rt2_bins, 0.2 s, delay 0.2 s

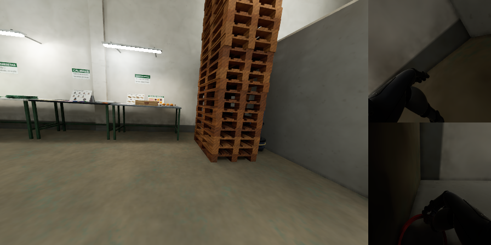R 699 -302 69, 46 -73 -51, 88 32 34, 0, tips 16 39 124, 28 50 125, 4 53 124, -12 48 121, -28 49 109. L 777 148 135, 44 -3 -90, -89 7 -44, 96, tips 15 12 123, 21 -106 124, 4 -106 125, -13 -107 122, -28 -104 102. Base. Camera -2328 1939 939, 97 -17 -17, -16 -99 6

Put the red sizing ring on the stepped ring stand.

0 132 132 134 128 128 128 255 128 128 128 128 128 128 128 128 128 128 128 128 128 128 128 128 128 128 128 128 128 0 128 128 128 128 128 128 128 128 128 128 128 128 128 128 128 128 128 128
